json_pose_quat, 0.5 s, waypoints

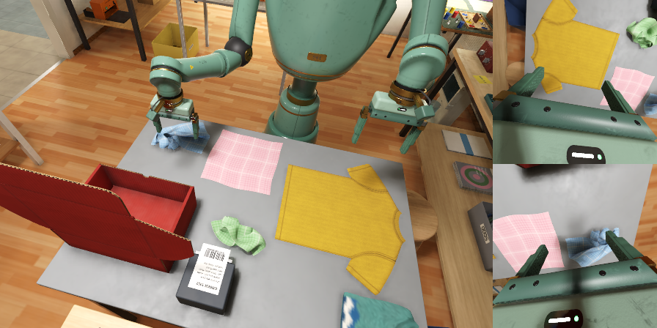R 412 -393 162, 0 0 -100, 0 -100 0, 110. L 463 168 305, 21 -1 -98, -6 -100 0, 110. Base. Camera 980 -110 784, -62 -6 -79, -17 98 6
{"right": {"position": [0.412, -0.393, 0.162], "rotation": [0.000, -1.000, 0.000, 0.000], "gripper": 0.110}, "left": {"position": [0.463, 0.168, 0.305], "rotation": [0.002, 0.994, -0.030, 0.108], "gripper": 0.110}, "base": [0.000, 0.000, 0.000]}

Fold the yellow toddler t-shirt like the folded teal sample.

{"left": {"position": [0.452, 0.144, 0.304], "rotation": [0.003, 0.994, -0.019, 0.109]}, "base": [0.009, 0.029, -0.016]}
